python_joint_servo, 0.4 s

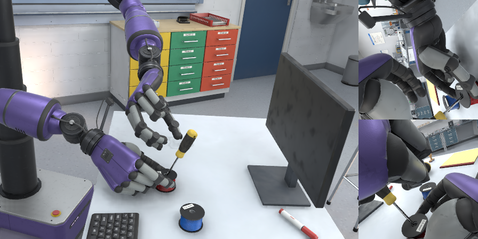R joints 4 7 -6 77 -45 -17 120, 859 -364 40, 73 43 -53, 55 -83 10, 33, tips 26 41 217, 26 123 219, 11 79 109, -18 75 98, -39 73 89. L joints 58 -6 -92 48 -33 8 25, 850 -341 177, 76 -41 -50, 44 90 -7, 55, tips 26 -41 218, 42 -123 220, 11 -123 219, -17 -70 116, -37 -68 104. Torso joints 703. Camera 1075 -1304 722, -18 88 -44, 97 23 8
right.servo_j([0.062, 0.116, -0.110, 1.343, -0.778, -0.299, 2.099])
right.gripper.move(0.033)
right.move_thumb(0.026, 0.041, 0.217)
right.move_index(0.026, 0.123, 0.219)
right.move_middle(0.011, 0.079, 0.109)
right.move_ring(-0.018, 0.075, 0.098)
right.move_little(-0.039, 0.073, 0.089)
left.servo_j([1.010, -0.107, -1.605, 0.836, -0.574, 0.146, 0.444])
left.gripper.move(0.055)
left.move_thumb(0.026, -0.041, 0.218)
left.move_index(0.042, -0.123, 0.220)
left.move_middle(0.011, -0.123, 0.219)
left.move_ring(-0.017, -0.070, 0.116)
left.move_little(-0.037, -0.068, 0.104)
torso.move(0.703)

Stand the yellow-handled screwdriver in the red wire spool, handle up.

right.servo_j([0.062, 0.115, -0.109, 1.343, -0.780, -0.298, 2.099])
right.gripper.move(0.018)
right.move_thumb(0.028, 0.066, 0.211)
right.move_index(0.030, 0.098, 0.213)
right.move_middle(0.011, 0.078, 0.109)
right.move_ring(-0.018, 0.076, 0.098)
right.move_little(-0.037, 0.072, 0.090)
left.servo_j([1.031, -0.105, -1.631, 0.853, -0.520, 0.073, 0.533])
left.gripper.move(0.056)
left.move_thumb(0.027, -0.041, 0.218)
left.move_little(-0.037, -0.069, 0.104)
